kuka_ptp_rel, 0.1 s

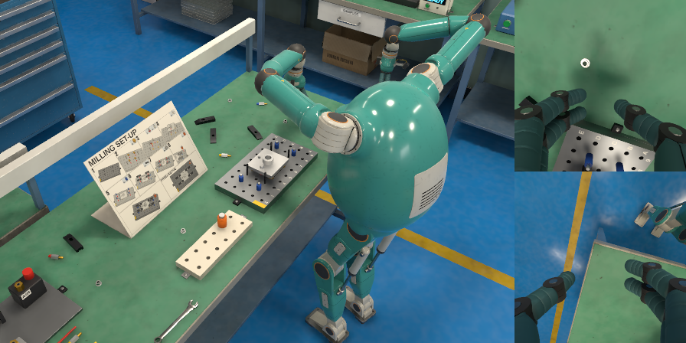R joints 75 112 -75 131 100 -73 -87, 289 -399 159, 1 0 -100, -54 84 0, 56, tips 0 -37 145, 12 35 147, -12 35 146. L joints 99 19 -82 69 -85 83 -78, 480 -61 119, 0 1 -100, -84 -55 -1, 31, tips 0 24 145, 12 -23 146, -12 -23 147. Torso joints 487. Base. Camera -756 1223 1311, 56 -50 -66, -66 -75 1

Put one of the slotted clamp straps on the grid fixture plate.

R: PTP_REL {A1 -0.04, A2 0.05, A3 -0.05, A4 -0.07, A5 0.02, A6 0.08, A7 -0.15}
L: PTP_REL {A1 -0.86, A2 1.35, A3 -0.56, A4 -0.35, A5 -0.18, A6 -0.10, A7 3.61}
L: GRIP(42.0)
